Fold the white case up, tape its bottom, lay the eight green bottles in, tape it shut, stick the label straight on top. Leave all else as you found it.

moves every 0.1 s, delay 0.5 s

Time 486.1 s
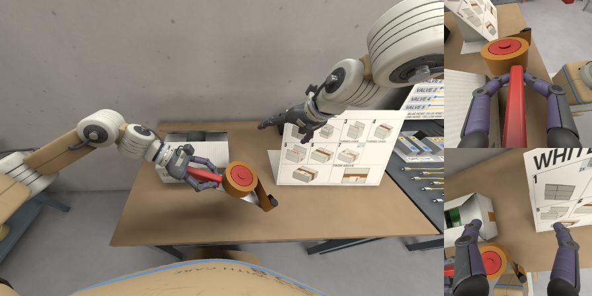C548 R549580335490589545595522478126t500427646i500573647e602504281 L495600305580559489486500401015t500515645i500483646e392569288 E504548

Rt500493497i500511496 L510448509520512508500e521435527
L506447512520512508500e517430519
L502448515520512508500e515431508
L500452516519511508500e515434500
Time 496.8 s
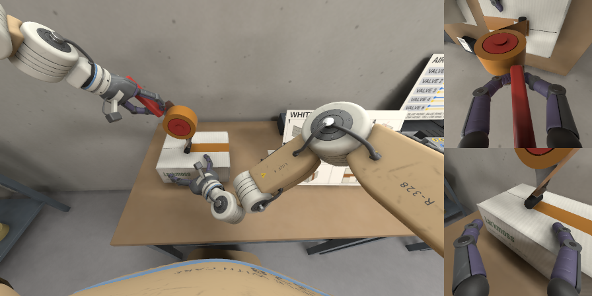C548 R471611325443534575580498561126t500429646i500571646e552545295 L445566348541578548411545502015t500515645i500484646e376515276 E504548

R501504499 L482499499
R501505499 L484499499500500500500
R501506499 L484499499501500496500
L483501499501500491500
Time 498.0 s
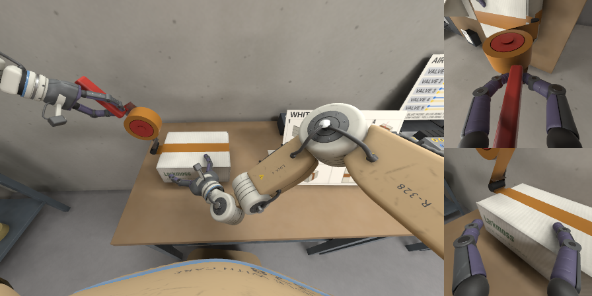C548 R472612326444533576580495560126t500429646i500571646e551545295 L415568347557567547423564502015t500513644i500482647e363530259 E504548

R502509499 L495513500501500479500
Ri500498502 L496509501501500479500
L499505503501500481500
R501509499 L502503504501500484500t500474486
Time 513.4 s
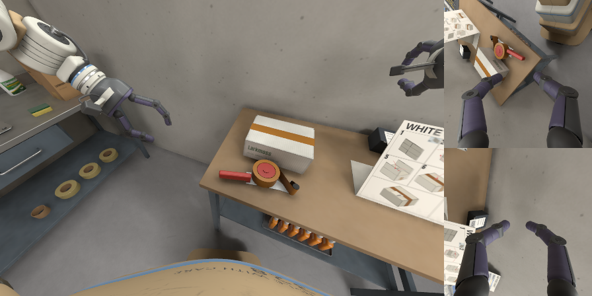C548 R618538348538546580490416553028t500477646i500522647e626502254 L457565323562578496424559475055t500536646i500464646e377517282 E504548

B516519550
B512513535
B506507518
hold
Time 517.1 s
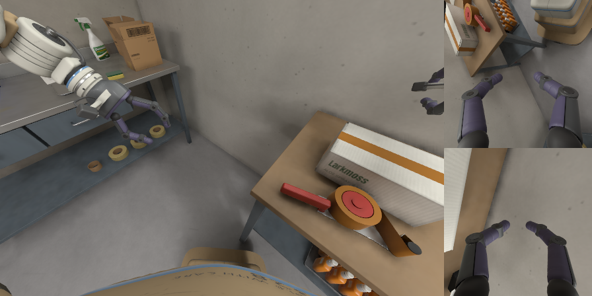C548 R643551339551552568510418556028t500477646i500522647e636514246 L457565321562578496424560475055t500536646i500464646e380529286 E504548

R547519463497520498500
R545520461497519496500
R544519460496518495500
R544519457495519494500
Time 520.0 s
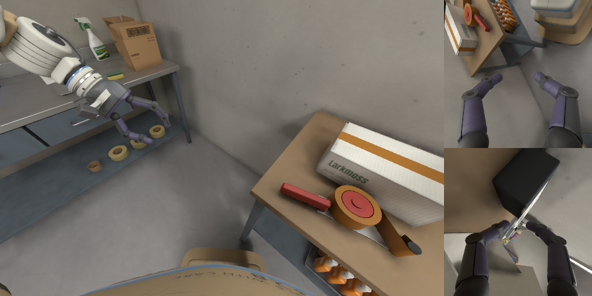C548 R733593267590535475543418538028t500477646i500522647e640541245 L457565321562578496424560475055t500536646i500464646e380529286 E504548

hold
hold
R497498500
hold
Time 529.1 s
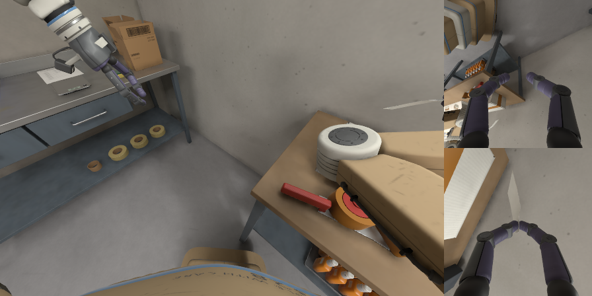C548 R630544324536540584482414548000t500494645i500506646e561556294 L446550339536593512468500595029t500523646i500478647e397492279 E504548

hold
R500498499
R501491500501500500500
R502482501502500500500e519520496
R502476503503500499500e545552484
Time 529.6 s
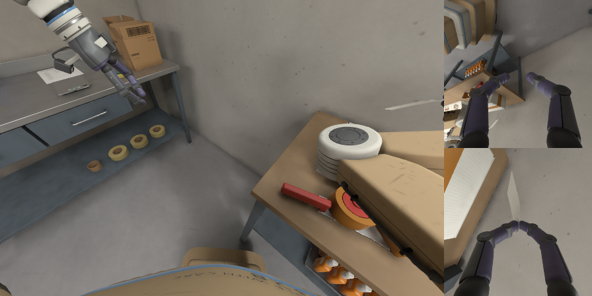C548 R630544324536540584482414548000t500494646i500507647e562556294 L446550339536593512468501595029t500523646i500478647e397492279 E504548

R498473507503500498500t500504498i500493497e572563470
R493471511503498498500t500505497i500492496e576540469
R490469513504498498500t500507497i500489495e554509482
R485463515505497498500t500508496i500488494e523486501
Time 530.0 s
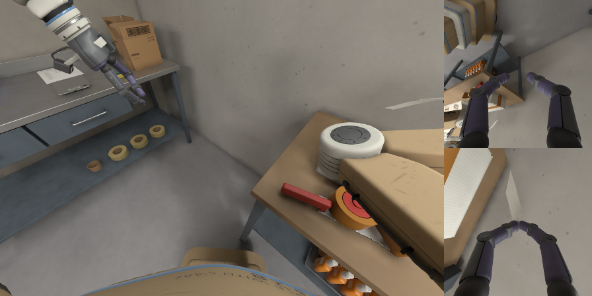C548 R631541325536539585482414547000t500494646i500507647e565558294 L446550339536592512468501595029t500523646i500478647e397492279 E504548

R477456518507497497500t500509496i500486493
R470457520507496496500
R466462521507496496500t500509496i500485493e499481508
R462469522506495496500
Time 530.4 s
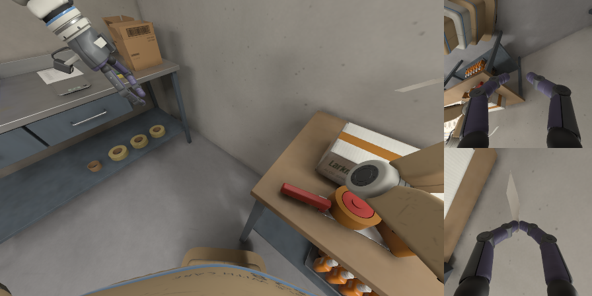C548 R628529329537535586480413544000t500494645i500506646e592574285 L446550339536593512468500595029t500523646i500478647e397492279 E504548

R458475522505495497500
R454481522504494497500
R451486522503493497500
R450492520502493497500
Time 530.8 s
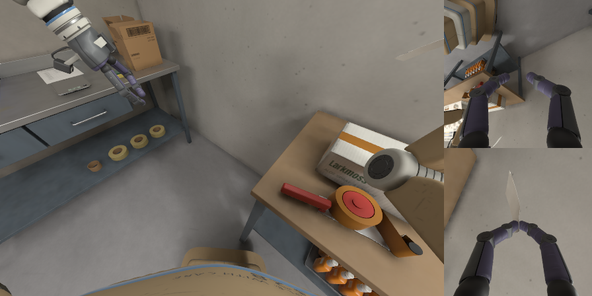C548 R617512338535526590474410536000t500494645i500506646e594564288 L446550339536593512468501595029t500523646i500478647e397492279 E504548

R449497519501493498500
R448504518500494498500
R449509517500494498500
R450514515499494498500
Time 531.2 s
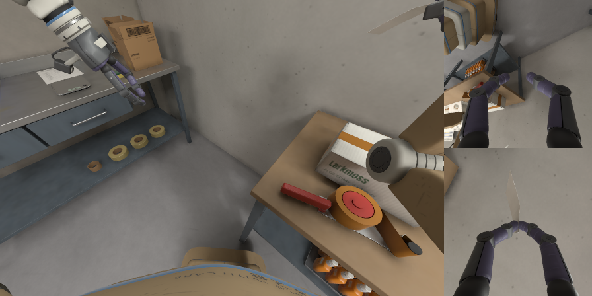C548 R598504348529520593468410530000t500494645i500506646e591559291 L446550339536593512468500595029t500523646i500478647e397492279 E504548

R449517514498494498500
R449519511497494499500
R450519508497494499500
R449516504499493499500
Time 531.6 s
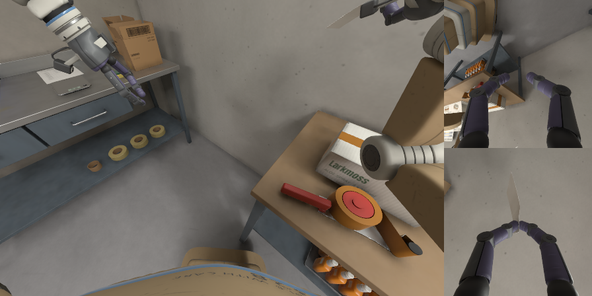C548 R577506356523519595463411527000t500494645i500506646e587557293 L446550339536593512468500595029t500523646i500478647e397492279 E504548

R449511501502491500500
R449507497506488501500
R450504494510486502500
R451501490511484502500
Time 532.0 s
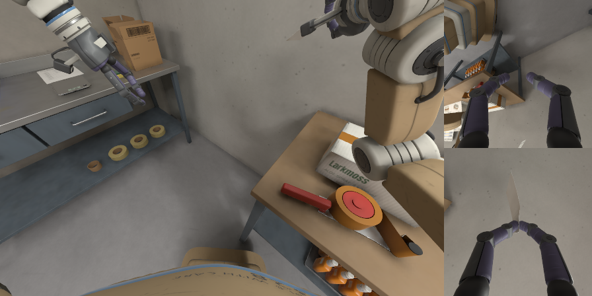C548 R556514362517522596459413527000t500494645i500506646e582556294 L446550339536593512468500595029t500523646i500478647e397492279 E504548

R451501487510483502500
R450506485508482502500
R452511484505482502500
R462515485502484501500
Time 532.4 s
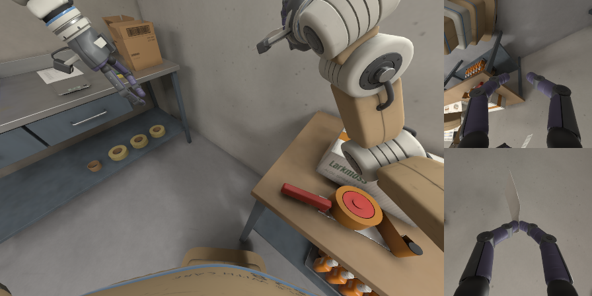C548 R533517361502515599456411514000t500494645i500506646e579557294 L446550339536592512468501595029t500523646i500478647e397492279 E504548

R473515488501488500500
R487510493t500508496i500488494
R497502497500498500500t500504498i500493497
Rt500503499i500494498
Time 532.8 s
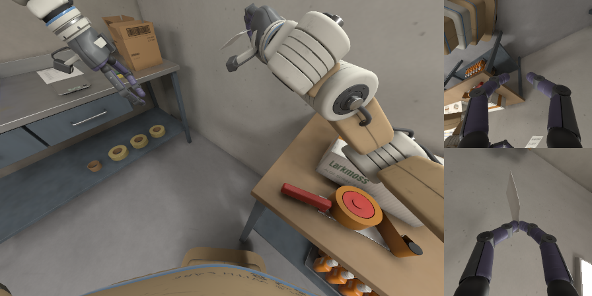C548 R512520356479503598458410494000t500494645i500506646e579558294 L446550339536592512468501595029t500523646i500478647e397492279 E504548

R501499499500499500500
R501499499
Rt500504498i500494497
hold
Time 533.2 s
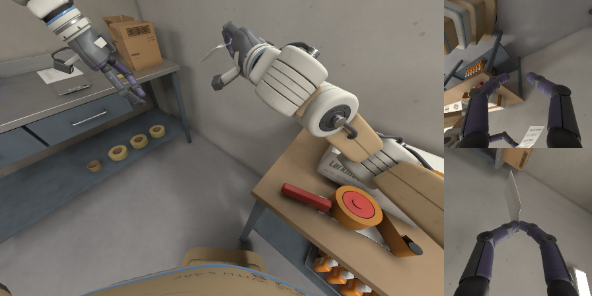C548 R505524353469503595459410489000t500494645i500506646e578561293 L446550339536592512468501595029t500523646i500478647e397492279 E504548

hold
R502498498
hold
hold
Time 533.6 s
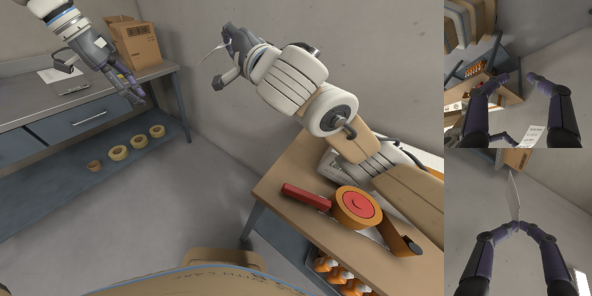C548 R504524353468503595459410489000t500493646i500506647e578562293 L446550339536592512468501595029t500523646i500478647e397492279 E504548

hold
hold
Re503493502
Re505487504
Ri500493497e504485504
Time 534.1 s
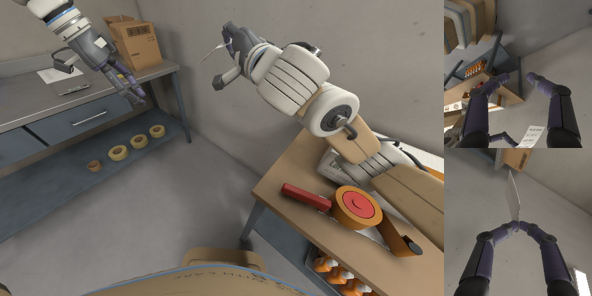C548 R505524353468503595459410489000t500494645i500507646e578562293 L446550339536592512468501595029t500523646i500478647e397492279 E504548

Rt500506498i500491496e502484504
Rt500507497i500490495e501482504
Ri500488494e502478504
Rt500508496i500486494e503473504
Rt500509496i500485493e503467503
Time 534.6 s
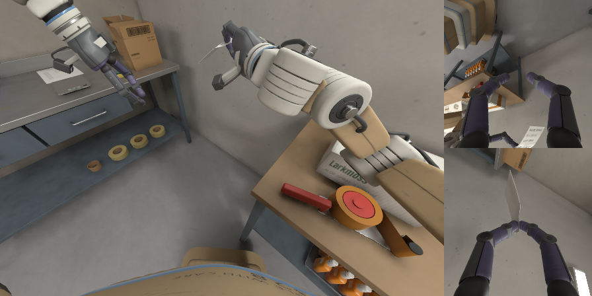C548 R505524353468502595459410488000t500494645i500507646e580557294 L446550339536592512468501595029t500523646i500478647e397492279 E504548

R501499498e504462502
Re504458499
Re505452496
Re504457494
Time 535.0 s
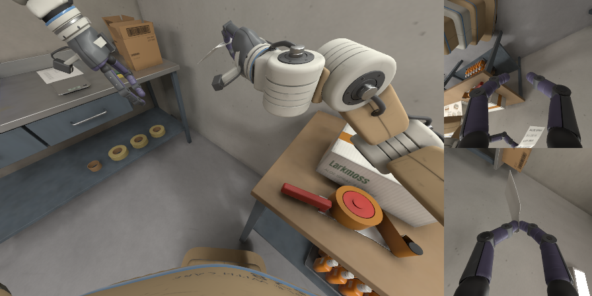C548 R505524353468502595459410488000t500494645i500506646e581547296 L446550339536592512468501595029t500523646i500478647e397492279 E504548

R502498499
hold
Rt500506497i500490495
Rt500503498i500494497
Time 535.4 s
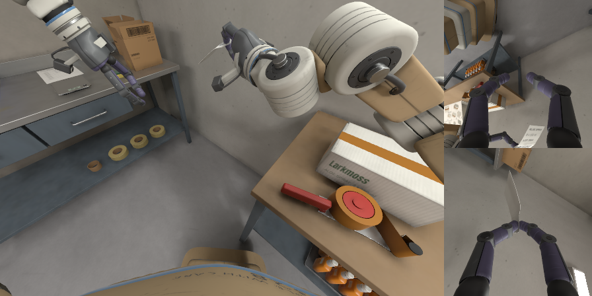C548 R504524353468502595459410488000t500494645i500506646e583530296 L446550339536593512468501595029t500523646i500478647e397492279 E504548

hold
B500498496
Ri500494498 B500494486
B499488473
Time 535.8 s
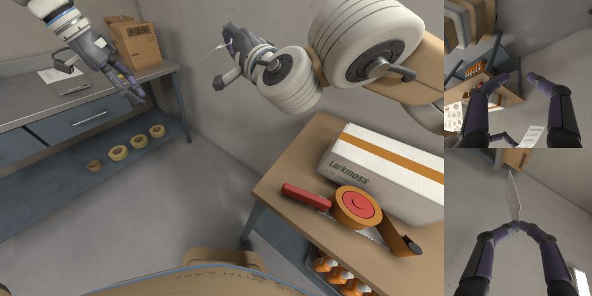C548 R505524354468503595459410489000t500494645i500506646e583525295 L446551339536592512468501595029t500523646i500478647e397492279 E504548

B498482461
B497477449
B496474439
B496470432
B495467426
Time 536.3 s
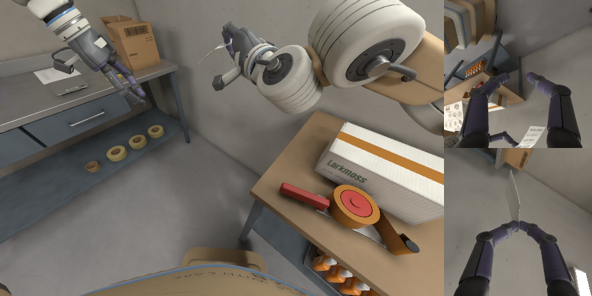C548 R505524354468503595459410489000t500493645i500506646e586525294 L446551339536592512468501595029t500523646i500478647e400492280 E504548

B495466423
B495465420
B495465421
B494465422
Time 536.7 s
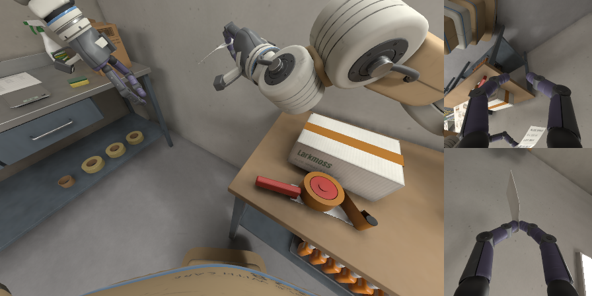C548 R505524354468503595459410489000t500493645i500506646e587525292 L447550339536593512468501595029t500523646i500478647e401492281 E504548

B495468428
B496472436
B497475443
B497480454
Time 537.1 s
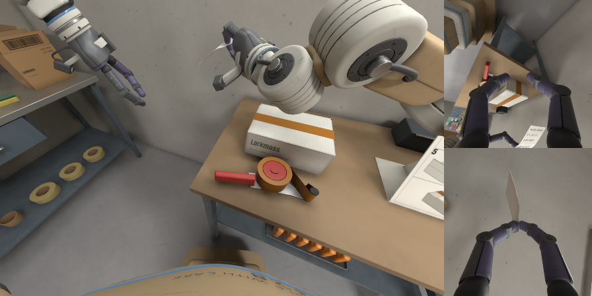C548 R505524354468503595459410489000t500493645i500506646e587525292 L446550339536593512468501595029t500523646i500478647e401492281 E504548

B498485467
B499491480
hold
hold
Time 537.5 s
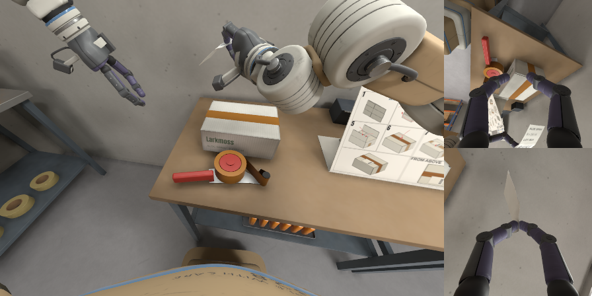C548 R505524353468503595459410489000t500493645i500506646e585525293 L446550339536593512468501595029t500523646i500478647e399492280 E504548

hold
hold
hold
R501499497 L503498499
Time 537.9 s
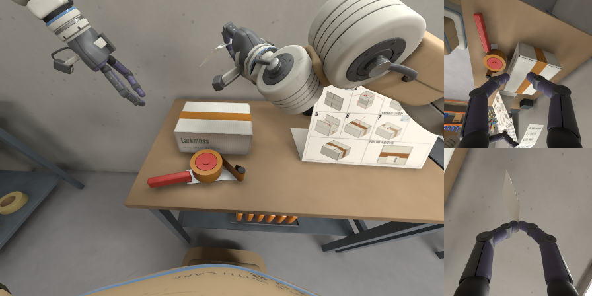C548 R505524354468503595459410489000t500493645i500506646e582525295 L446550339536593512468500595029t500523646i500478647e396492279 E504548

R498506494500498500500 L507496503
R495514491499495499500 L512493508
R493523489499493498500 L520490513
R491529488499491498500t500505499i500493497 L525489516
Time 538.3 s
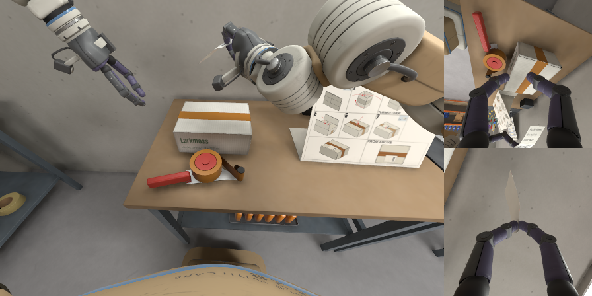C548 R505524354468503595459410489000t500493645i500506646e583525295 L446551339536592512468501595029t500523646i500478647e397492279 E504548

R491533487499489498500e521490493 L528490518
R492534488498488498500t500506498i500491496e518488493 L528493518
R495536490498488497500t500507497i500489495e514492494 L529499517
R497536493499489497500t500507496i500488494e509500497 L529506515501499501500
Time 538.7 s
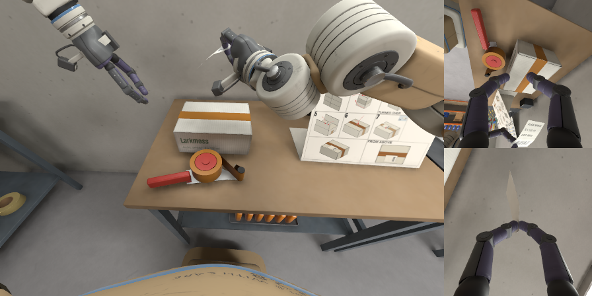C548 R503529352464504593458410488000t500493645i500506646e586526295 L449549342536593512468501595029t500523646i500478647e404491282 E504548

R500536495499490497500t500508496i500486493 L525515511
R501534497499492496500t500509495i500485492 L521520507
R501530498500495496500 L514521503
R501523498500498496500t500506497i500490495e497510502 L508517499
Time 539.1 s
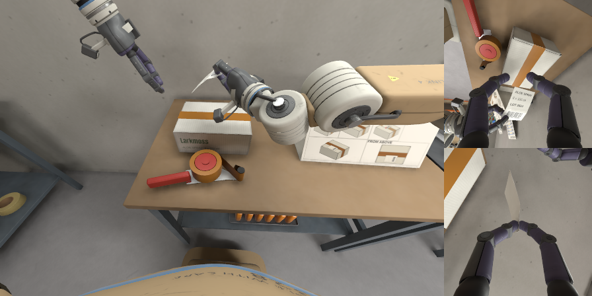C548 R498544348451508587457411484000t500494646i500507647e592523292 L460546350536593511468501595029t500523646i500478647e419490287 E504548

R500512498t500503499i500494498e497504502 L503509497
hold
hold
Ri500494497 L500499499
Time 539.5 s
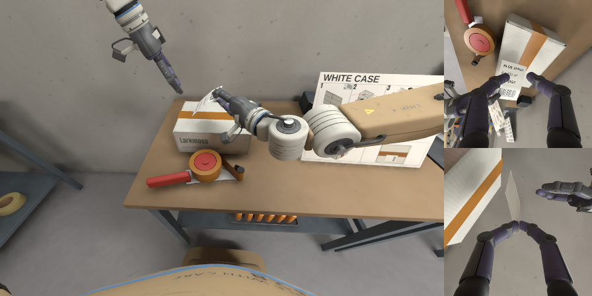C548 R498559346442512580455413480000t500494645i500506646e594528292 L470553354535593512467500594029t500523646i500478647e425495292 E504548

hold
R501501499500500499500 L501501498
R503511498500500495500 L504508498
R506522498500500491500 L507516498
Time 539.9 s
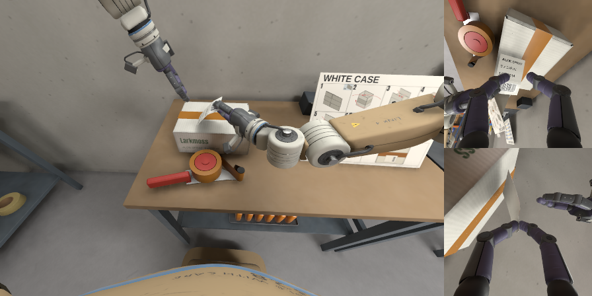C548 R498564346441514580453414480000t500493646i500506647e594529293 L472557354535593512467500594029t500523646i500478647e423496293 E504548

R507523498499500488500 L509517498
R508520498499500486500e498491500 L510514497
R507514498499500487500t500505498i500493497 L509510497
R506511498499500487500 L508509497
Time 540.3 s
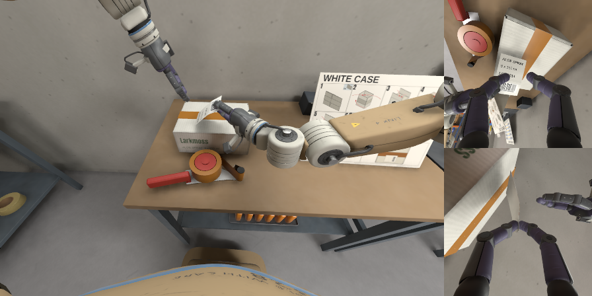C548 R498565346441515580451415480000t500493646i500506646e594530293 L472557354535593512467500594029t500523646i500478647e423497293 E504548

R505507498499500490500t500506497i500491496 L506507498
R503504499500501493500t500507497i500490495 L505506498
R501501499t500505498i500491496 L506514498
R501499499500500499500t500504498i500494497 L508524498
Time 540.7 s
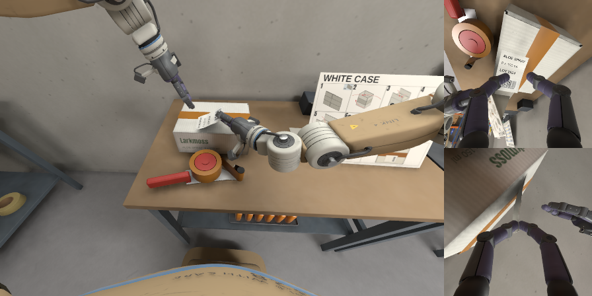C548 R501575345445525580437425480000t500493646i500507646e593528293 L476564354535593512467500594029t500523646i500478647e423500295 E504548

L509526498
L508523498
L505519498
L503514498
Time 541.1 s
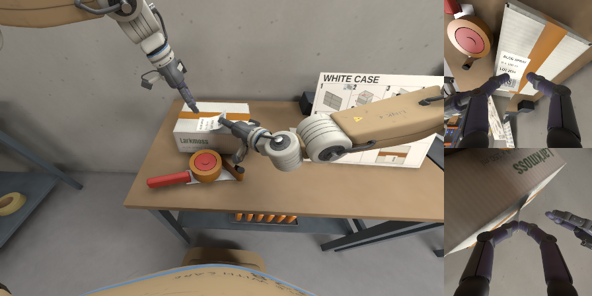C548 R503578345449532580429433481000t500494645i500506646e591526293 L478568354535593512467500594029t500523646i500478647e424503297 E504548

L502509498
L502506498
L503506499
R500499499499500499500 L505506499i500498501
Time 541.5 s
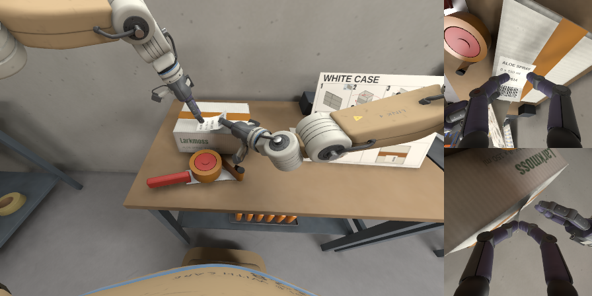C548 R503578345449532580428433481000t500494645i500507646e592526293 L482579354535593512467500594029t500523646i500478647e424509300 E504548

R498499499498502496500 L507506499
R498498499496503492500 L508505498t500501501i500497502
R498497499496504489500i500493497 L507505497i500496502
R498497499496505488500t500505498i500491496 L507505497
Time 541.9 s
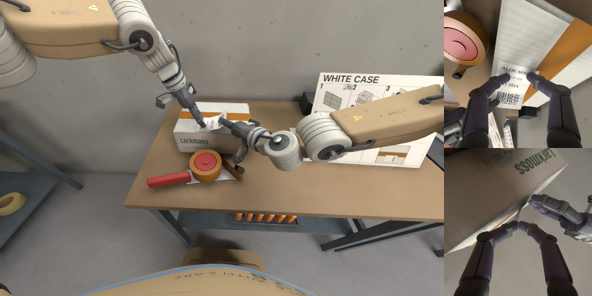C548 R503578346449532580428433481000t500494645i500507646e592526293 L482582354535593512467500594028t500523646i500479646e424510301 E504548

R498497499496506489500t500506497i500489495 Lt500502501i500495502
R499497499496505490500t500507497i500488495e469485500 Li500494503
R500497499498504494500t500509496i500487494 Lt500502502i500493503
Ri500485493
